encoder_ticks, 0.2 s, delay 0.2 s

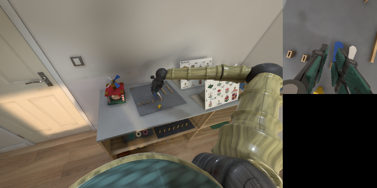R joints 114 68 57 119 76 64 -126, 701 -370 925, 34 -1 -94, -1 -100 0, 18. Torso joints 634. Base. Head -21 42. Camera 128 -31 1488, 69 -26 -68, -35 -94 0
3345,2818,2695,3399,2916,2779,619,18,634,0,0,2048,1814,2531

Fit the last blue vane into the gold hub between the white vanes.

3314,2849,2689,3404,2876,2764,631,18,635,0,0,2048,1814,2531
